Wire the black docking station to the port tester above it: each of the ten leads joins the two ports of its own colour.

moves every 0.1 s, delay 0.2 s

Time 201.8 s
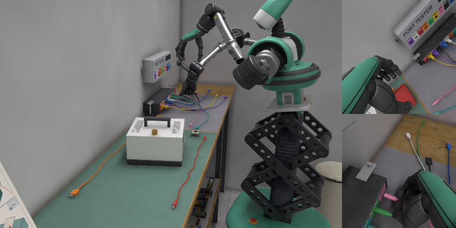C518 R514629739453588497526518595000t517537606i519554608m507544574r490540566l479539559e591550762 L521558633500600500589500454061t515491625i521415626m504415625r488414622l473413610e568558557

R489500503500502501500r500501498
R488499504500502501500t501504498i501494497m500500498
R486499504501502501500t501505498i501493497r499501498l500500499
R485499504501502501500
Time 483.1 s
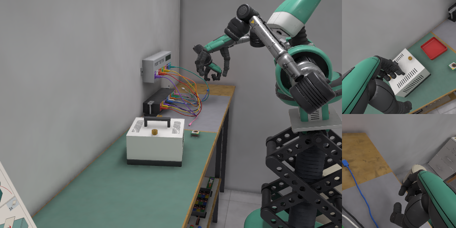C518 R557607740491597524593500536007t518531606i518563608m506543574r490540566l479539559e617543733 L536558554500600500596500474061t515491625i521415626m504415625r488414622l473413610e598559490

B505487498
B510474496
B514461494
B517450492
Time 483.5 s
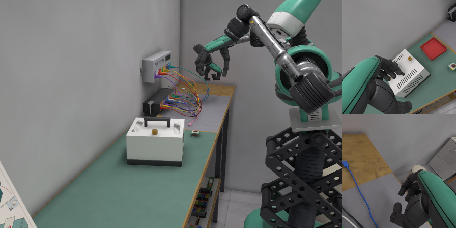C518 R558606743491596525594500535007t518531606i518563608m506543574r490540566l479539559e617543738 L536558556500600500596500473061t515491625i521415626m504415625r488414622l473413610e597559496

B520443492
B521441492
B521443491
B519448491
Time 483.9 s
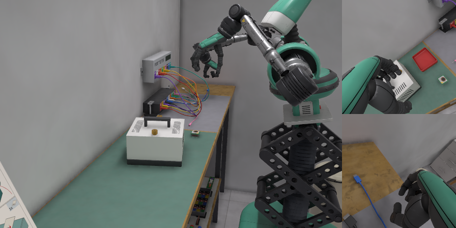C518 R559607769492597524594500533007t518531606i518563608m506543574r490540566l479539559e619543763 L533558583500600500596500471061t515491625i521415626m504415625r488414622l473413610e592559521

B516456493
B512467495
B507480497
R500497496
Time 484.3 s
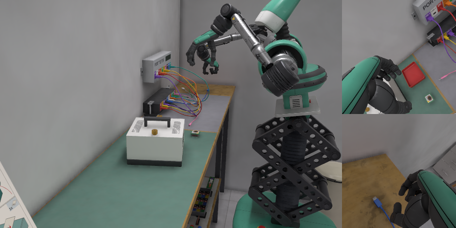C518 R560607793492597524595500531007t518531606i518563608m506543574r490540566l479539559e620543784 L530558608500600499595500469061t515491625i521415626m504415625r488414622l473413610e588559542

hold
hold
hold
hold
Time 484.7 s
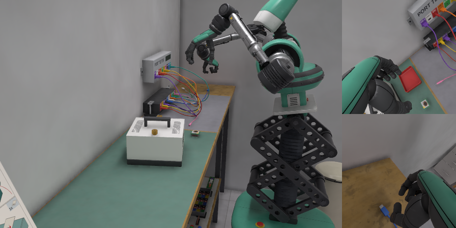C518 R561607796492597525595500531007t518531606i518563608m506543574r490540566l479539559e620543785 L530558611500600500595500469061t515491625i521415626m504415625r488414622l473413610e588559544

hold
hold
hold
hold
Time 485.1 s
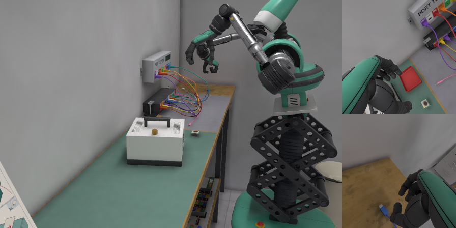C518 R561607796492597524595500531007t518531606i518563608m506543574r490540566l479539559e620543786 L530558612500600499595500469061t515491625i521415626m504415625r488414622l473413610e588559544

hold
R499504500500502500500
R498510500499506500500
R496518499498510500500
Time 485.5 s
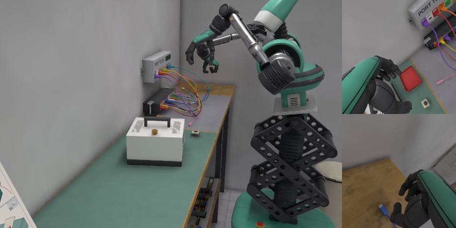C518 R561607796492597525595500531007t518531606i518563608m506543574r490540566l479539559e620543785 L530558611500600500595500469061t515491625i521415626m504415625r488414622l473413610e588559544

R493524499498514500500
R492528499498517500500
R492530499497518500500
R493530499497517500500
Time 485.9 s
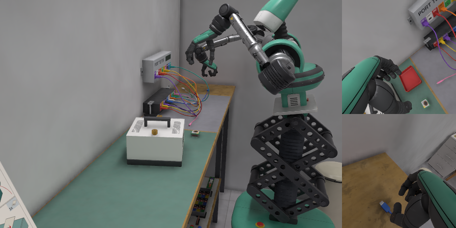C518 R559615796497597523599500515007t518531606i518563608m506543574r490540566l479539559e613547783 L530558611500600500595500469061t515491625i521415626m504415625r488414622l473413610e588559544

R494527499498516500500
R495520499498512501500
R497513500498508501500
R499506500
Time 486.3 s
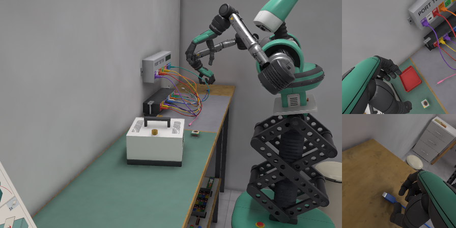C518 R556627795503598520600499490007t518531606i518563608m506543574r490540566l479539559e606554780 L530558611500600500595500469061t515491625i521415626m504415625r488414622l473413610e588559544

hold
hold
hold
R504503498t500502500i500498500
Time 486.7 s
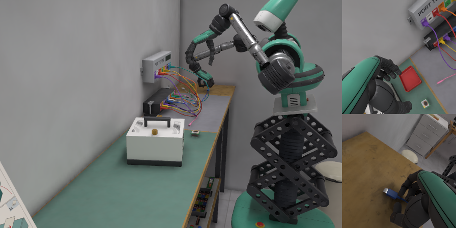C518 R556630795503598518599500486007t518531606i518563608m506543574r490540566l479539559e605555780 L530558611500600500595500469061t515491625i521415626m504415625r488414622l473413610e588559544

R508507495498500500500t500502499i500498499
R509511494t500501500i500499500
R508513495498500501500t500502499i500497499r500500499
R505512498t500505498i501494498m500500497r500500497l500501498
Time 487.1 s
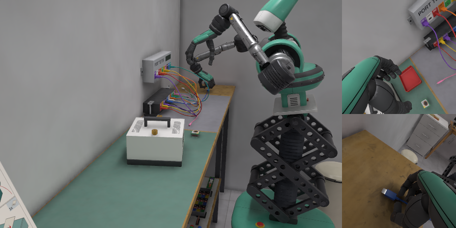C518 R558633793503599517599500486004t518533606i518561607m506543574r490540566l479539559e607556781 L530558611500600500595500469061t515491625i521415626m504415625r488414622l473413610e588559544

R502509499499500500500t499500500i500499500m500501500r499500500l501500500
R500505500t500498501i500502501m500500501r500500501l500500501
Rt500497502
Rt500497502i499504502
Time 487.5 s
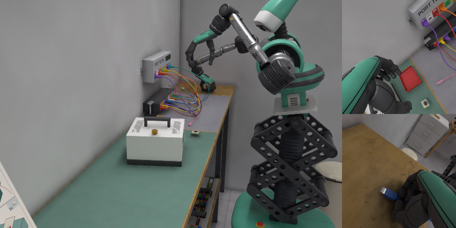C518 R559636793502599516599500486001t518535605i519558606m506544573r490540565l479539559e608557782 L530558611500600500595500469061t515491625i521415626m504415625r488414622l473413610e588559544

Rt500497502
Rt500500502i500499502
R501502500t500503501i500497501
R502502501i500496501
Ri500495500
R501502501t500502501
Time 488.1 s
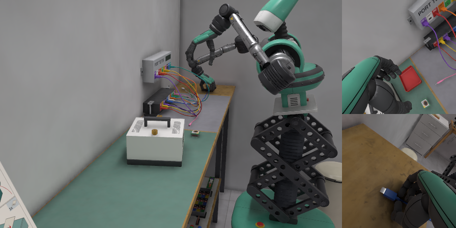C518 R559636793502599516599500486000t518535606i518558607m506543574r490540566l478539560e608557782 L530558611500600500595500469061t515491625i521415626m504415625r488414622l473413610e588559544

Ri501496501
Rt500497500i500500501
Rt500500499i500498499m500500499r500500499l501500499
Rt500504498i500495498m500500497r500500497l501500497
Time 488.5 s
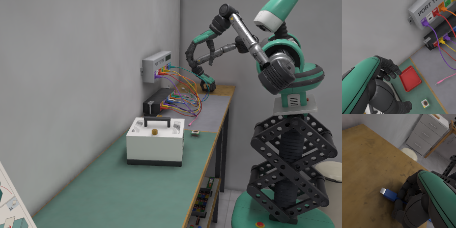C518 R560636793502599516599500486000t518537606i519554608m506543574r490540566l478539560e608557782 L530558611500600500595500469061t515491625i521415626m504415625r488414622l473413610e588559544

Rt500506498i501495498
Rm500500497r500500497
R500499500m500500497r500500497l501500497
R500495501t500503499i500497499m500500497
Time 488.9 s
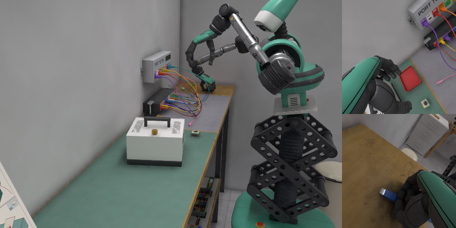C518 R560636793502599516599500486000t518538605i519553607m507543571r490540563l479539557e608557782 L530558611500600500595500469061t515491625i521415626m504415625r488414622l473413610e588559544

R500491501m500500497r500500497
R500489500m500500497l500501498
R500490499t500502499i500498499m500501498r500501498l500501499
R500492500
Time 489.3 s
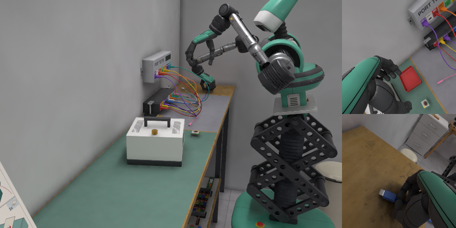C518 R560633793502599516599500486000t518537606i519553608m507543568r490540560l479539554e609556782 L530558611500600500595500469061t515491625i521415626m504415625r488414622l473413610e588559544

R500495500r499501500
Rm500500501l500500501
hold
hold
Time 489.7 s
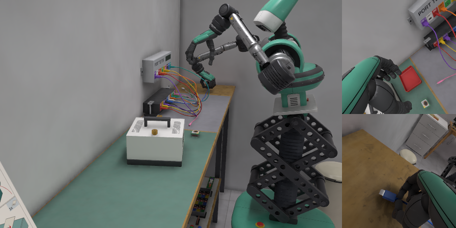C518 R560631793502599516599500486000t518537606i519553608m507544567r490541560l479540554e610555783 L530558611500600500595500469061t515491625i521415626m504415625r488414622l473413610e588559544

R503498495502499500500t501504498i501496498e500494500
R507497488504498500500m500500499r500501499l500501499
R514494476507496499500m500500498r500501498
R520493466509494498500
R522491457510490499500l501500499
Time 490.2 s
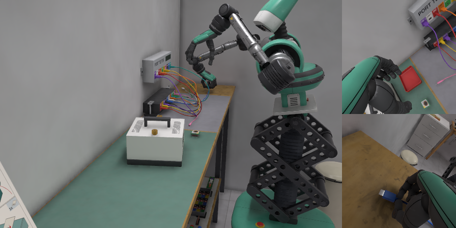C518 R562630788502598521599500489000t518537606i519553608m507544566r490542559l478541554e612553783 L530558611500600500595500469061t515491625i521415626m504415625r488414622l473413610e588559544

R523491453510487499500
R521492455508485500500t500504498
R518494460505485500500m500500501r500500501l500499501
R514496467503486500500m500500502
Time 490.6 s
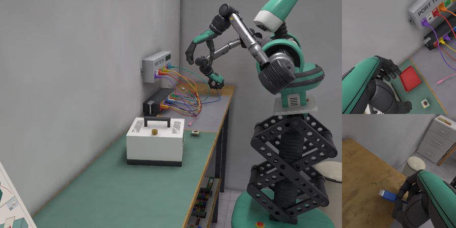C518 R571626770497594535600501507000t518537606i519553608m507544565r490542558l479541553e613549784 L530558611500600500595500469061t515491625i521415626m504415625r488414622l473413610e588559544

R511497471502486500500r500500502l500499502
R508496469501485500500m500500502
R508495465501483500500e482493487
R506495463501481500500r500499501
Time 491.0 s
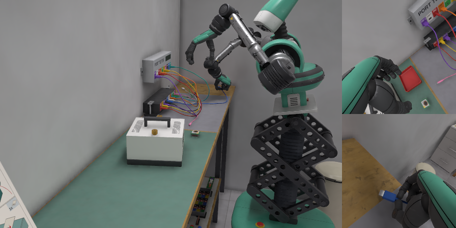C518 R576624757488592537596501528000t518537606i519553608m507544567r490542560l478540554e610548782 L530558611500600499595500469061t515491625i521415626m504415625r488414622l473413610e588559544

R504494463501481500500e475487479
R501495465501482500500e474483476
R499494468501483500500e476486475
R497494471501484501500e479486475
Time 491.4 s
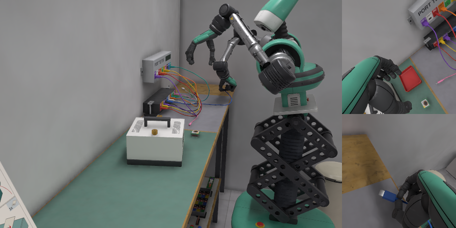C518 R577622741478591534585500553000t518537606i519553608m507544568r490541561l478540555e600543774 L530558611500600499595500469061t515491625i521415626m504415625r488414622l473413610e588559544

R497494472501485501500e480484473
R494491470501484501500e481485470
R491487466501483502500r500501499e483479466
R488484466502483503500m500500498r500501498l501501499e486475464
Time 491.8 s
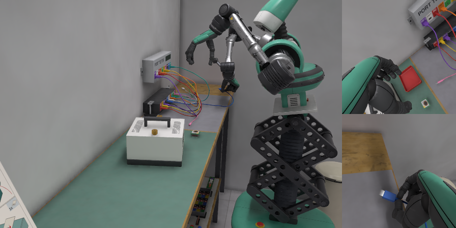C518 R575619729470590530570500571000t518537606i519553608m507544568r490541561l478540555e591536763 L530558611500600499595500469061t515491625i521415626m504415625r488414622l473413610e588559544

R486481469503484504500l501501498e491473463
R485479476503487505500r500501498e498472469
R485480482502489504500m500500499e502478478
R478475488501490504500e506483490
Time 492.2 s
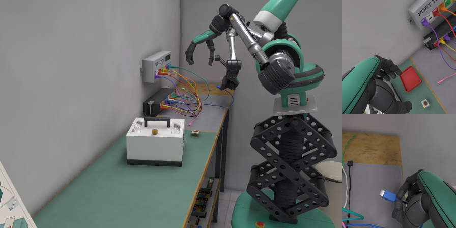C518 R569612716459587525552500585000t518537606i519553608m507544566r490542559l479541553e587526748 L530558611500600500595500469061t515491625i521415626m504415625r488414622l473413610e588559544

R470470492501490504500
R465468498500492503500
R466471504500494501500e514484504
R469474509500495499500e516481501
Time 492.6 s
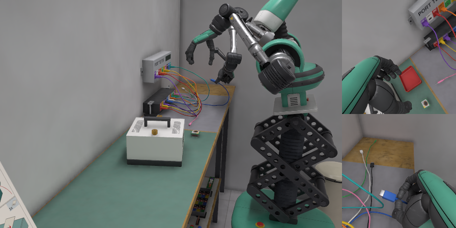C518 R557600712451585520540501592000t518537606i519553608m507544566r490542558l479541553e590519746 L530558611500600500595500469061t515491625i521415626m504415625r488414622l473413610e588559544

R471478511500496499500m500501499e513486502
R467479513499497498500r500500499l500500499e508495507
R461480516498496496500e504502509
R457484519498496494500e500505507
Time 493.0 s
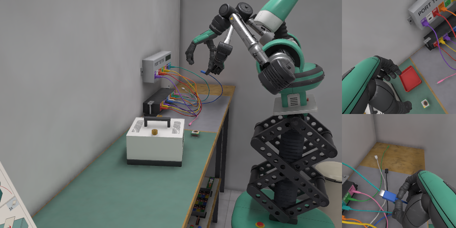C518 R544590716452586517535501594000t518537606i519553608m507545565r490542558l479541553e596514747 L530558611500600500595500469061t515491625i521415626m504415625r488414622l473413610e588559544

R455490520498496493500t501505498i501495498m500500499r500501499l500501499e495508503
R455495520498497492500t501506497i501494497m500500498
R457499519498497492500t501507496i501493496r499501499
R461503518498497492500t501509496i501492496
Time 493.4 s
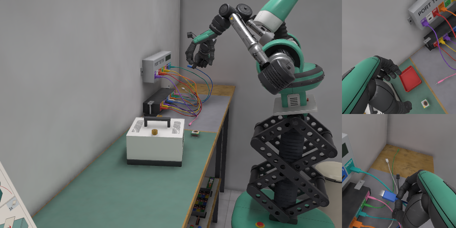C518 R526586724461591512530500595000t518537606i520553608m507545564r490543557l478542551e594517749 L530558611500600500595500469061t515491625i521415626m504415625r488414622l473413610e588559544

R466507516498498492500t501510495i501492495
R475508511498499493500i502491495r500500499
R484507506499500495500
R493504503499500498500t501510495
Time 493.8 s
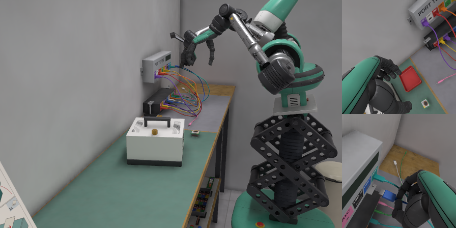C518 R512588731473596508528500596000t518538606i519552608m507545563r490543556l478542551e588524746 L530558611500600499595500469061t515491625i521415626m504415625r488414622l473413610e588559544

Rt501507496i502494496
Rt500505498i501496498
hold
hold
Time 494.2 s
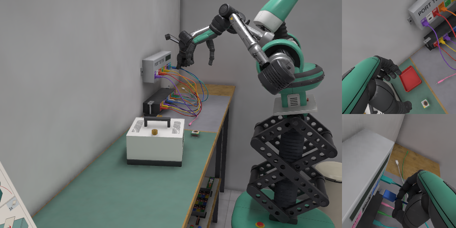C518 R510589732475596507528500596000t518538606i520553608m507545563r490543556l478542551e586525745 L530558611500600500595500469061t515491625i521415626m504415625r488414622l473413610e588559544

hold
R497500501501501498500m500500501r500500501
R495500502502502497500
R494500502502503496500
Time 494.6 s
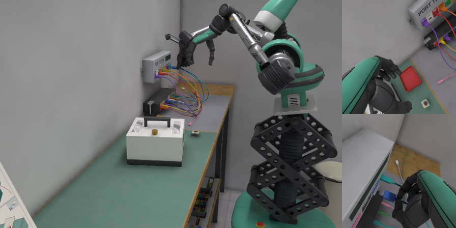C518 R510589732475597508528500596000t518538607i519553608m507545563r490543556l478542551e586526745 L530558611500600500595500469061t515491625i521415626m504415625r488414622l473413610e588559544

R495500501502503496500
Rm500500501l501499501
hold
R501500501
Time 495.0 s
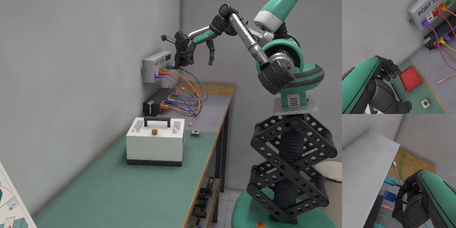C518 R508590732481598511532496595000t518538607i519553608m507545564r490543557l478542551e583528741 L530558611500600500595500469061t515491625i521415626m504415625r488414622l473413610e588559544

hold
hold
hold
R499499501
R497499501500501500500
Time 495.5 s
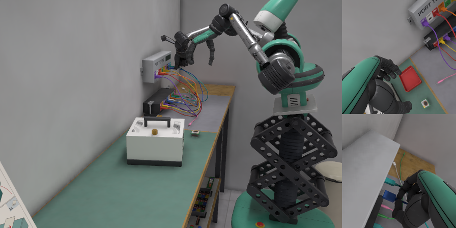C518 R508590733481597511532496595000t518538607i519553608m507545565r490543557l479541552e583528741 L530558611500600500595500469061t515491625i521415626m504415625r488414622l473413610e588559544

R496499501500501501500
R496498501
Rr500499501
R498499500500500501500i501495497m500499501l500500501
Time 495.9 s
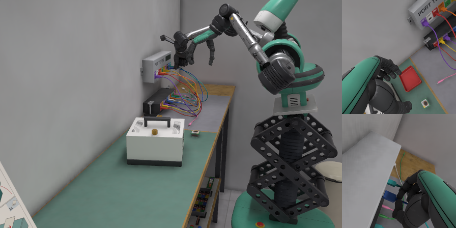C518 R507589733480597511533496594000t517538607i519553608m507545565r490543557l479541552e583528740 L530558611500600500595500469061t515491625i521415626m504415625r488414622l473413610e588559544

R498500500t502506497
Ri501494496
Rt502507496i501493496
Rt502508496
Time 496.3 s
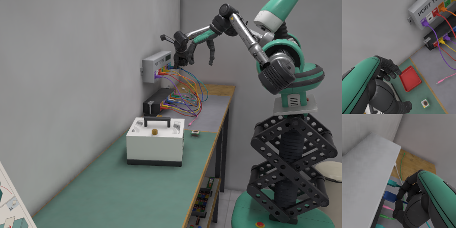C518 R507589733479597511533496594000t516538607i519553608m507544565r490542558l478541553e583528740 L530558611500600500595500469061t515491625i521415626m504415625r488414622l473413610e588559544

Ri501492495
R497499501500500501500t502509495
R495499502t502510495i502491495
R493499502500501502500t502510494i502491494
R492499502t503511494i502490494
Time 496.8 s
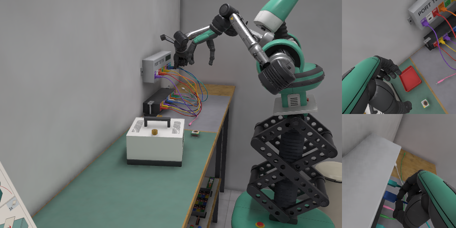C518 R506589733479597511533497594000t516538607i519553608m507544565r490542558l478541553e583528740 L530558611500600500595500469061t515491625i521415626m504415625r488414622l473413610e588559544

R491499502500501502500
R490500502t504512493i502489492
R489500502
R488500502500500502500t504513493i502487492m500501499r500501499l500500499
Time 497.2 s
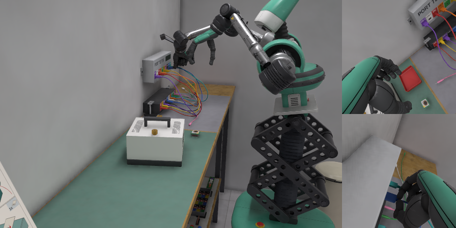C518 R506589733477597511534497594000t515539607i519553608m507544566r490542558l478541553e582529739 L531558611500600500595500469061t515491625i521415626m504415625r488414622l473413610e588559544

hold
Rt504513492i503486491m500501498r500501498l500501499
Rt504514491i503485490
R492500502
